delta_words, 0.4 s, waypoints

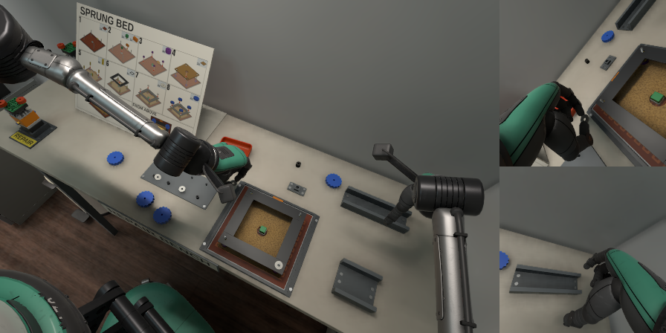R 347 497 242, 0 100 0, 78 0 62, 58, tips 15 -3 124, 15 97 125, 6 44 74, -10 40 66, -22 39 60. L -18 541 316, -1 100 -1, -73 -1 -68, 4, tips 18 -33 106, 19 -59 108, 6 -45 64, -10 -42 58, -22 -41 52. Base. Camera 603, 3 83 56, 100 -4 0

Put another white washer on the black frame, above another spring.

R left 1 close 1t500501500m500500500r500500500l500500499 L right 114 down 1 near 48 tipaway 0 close 4t500497498i501505498m500500500r500500500l500500500 B500500500
